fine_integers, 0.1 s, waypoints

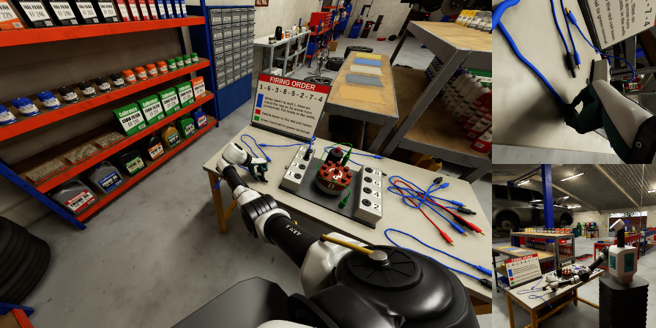R 531 -399 19, -44 -16 -88, 34 -94 0, 9, tips 17 30 124, 16 62 125, 7 46 62, -10 44 56, -22 42 51. Base. Head -30 42. Camera 78 -45 651, 62 -37 -69, -50 -87 1
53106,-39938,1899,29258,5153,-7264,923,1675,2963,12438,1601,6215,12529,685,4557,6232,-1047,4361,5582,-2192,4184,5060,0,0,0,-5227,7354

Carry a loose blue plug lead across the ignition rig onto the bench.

53109,-40003,1817,29266,5158,-7277,1183,1675,2663,12438,1701,6515,12529,686,4555,6241,-1060,4373,5575,-2141,4179,5066,-22,53,8,-5193,7364
